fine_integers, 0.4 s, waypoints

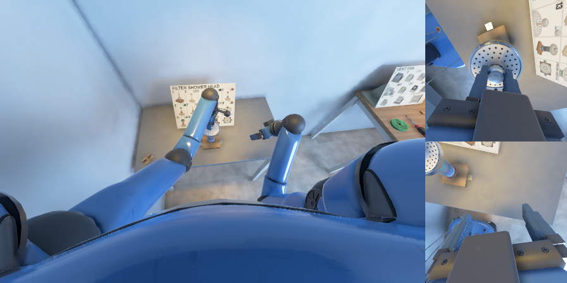R 458 -299 275, 41 15 -90, 34 -94 0, 94. L 583 -56 211, 0 0 -100, 85 -53 0, 31. Base. Camera 96 -8 905, 48 -6 -88, -12 -99 0
45795,-29905,27482,-29426,-5192,-6787,9400,58294,-5555,21051,-27425,-15303,-26,3101,0,0,0

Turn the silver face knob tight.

45760,-29915,27497,-29423,-5192,-6798,9400,58138,-5549,21008,-31391,-1080,-26,2075,4,4,0
